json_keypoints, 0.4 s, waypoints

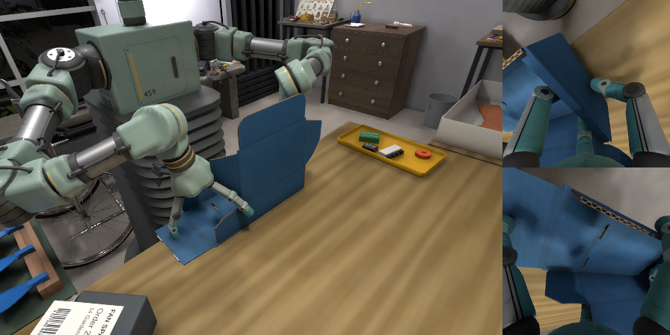R 460 -122 36, 5 30 -95, 14 94 31, 142, tips 0 -99 136, 84 48 137, -85 49 136. L 480 108 31, 0 -11 -99, 6 99 -11, 9, tips 0 16 144, 6 -9 142, -7 -9 143. Base. Camera 904 -401 485, -61 56 -56, 70 71 -5
{"right": {"points": [453.8, -158.8, 150.3, 448.7, -198.8, 11.2, 471.0, -46.1, 60.9], "thumb": [0.0, -98.9, 136.3], "index": [84.1, 48.4, 136.8], "middle": [-84.6, 49.0, 136.5]}, "left": {"points": [480.0, 121.1, 150.5, 480.9, 122.7, 29.6, 479.0, 93.8, 32.7], "thumb": [0.0, 15.6, 144.4], "index": [6.2, -8.9, 142.0], "middle": [-7.2, -8.7, 142.8]}, "base": [0.0, 0.0, 0.000]}

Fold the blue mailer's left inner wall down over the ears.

{"right": {"points": [452.8, -163.4, 137.1, 447.7, -195.1, -4.1, 470.7, -45.7, 54.6], "thumb": [0.0, -90.9, 141.0], "index": [80.7, 48.4, 138.6], "middle": [-83.0, 49.5, 137.6]}, "left": {"points": [475.2, 126.5, 209.9, 476.0, 133.6, 89.1, 474.2, 102.0, 91.4], "thumb": [0.0, 18.1, 144.6], "index": [8.7, -8.3, 140.9], "middle": [-9.8, -8.4, 141.8]}, "base": [0.0, 0.1, 0.000]}
